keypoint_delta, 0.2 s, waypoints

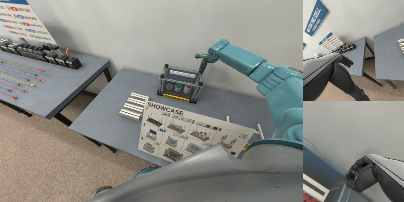R 352 426 603, 0 100 0, 38 0 93, 20, tips 15 30 124, 25 64 126, 6 65 125. L -479 178 142, 0 100 0, 34 0 -94, 96, tips 15 12 123, 21 -106 124, 4 -106 125. Base. Head -20 52. Camera 1390, 0 79 62, 100 0 0

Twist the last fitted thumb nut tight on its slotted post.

R500500500497500521504500481t502515495i498491498m500492497 L500500500 B500500500
